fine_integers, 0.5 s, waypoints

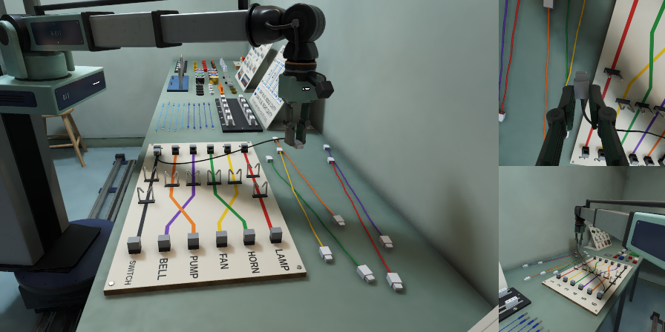R 844 -389 163, 3 -5 -100, -90 -44 0, 16. Camera 760 -1053 415, -2 90 -44, 100 4 4
84380,-38858,16346,26409,-16512,730,1581

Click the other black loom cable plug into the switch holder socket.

79143,-48123,21118,25658,-17456,843,0
